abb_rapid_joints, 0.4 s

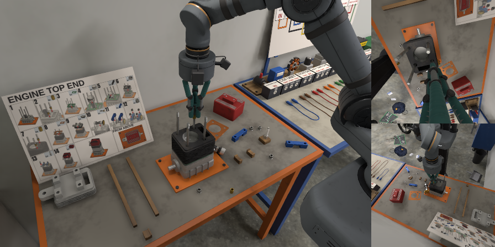R joints 18 -55 36 80 -21 76 -105, 545 201 212, -1 -1 -100, 86 51 -1, 10. Torso joints 789. Base. Camera 34 542 684, 65 -39 -65, -50 -87 2
MoveAbsJ [18.1,-54.9,35.9,80.3,-21.4,75.9,-104.9], vmax, fine, tool0;
g_MoveTo 10.1;
Set_torso [789.5];
Set_base [0.0,0.0,0.0];

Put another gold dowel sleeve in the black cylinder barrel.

MoveAbsJ [20.2,-57.3,39.5,83.4,-18.1,67.3,-102.1], vmax, fine, tool0;
g_MoveTo 0.0;
Set_base [0.0,0.1,0.0];
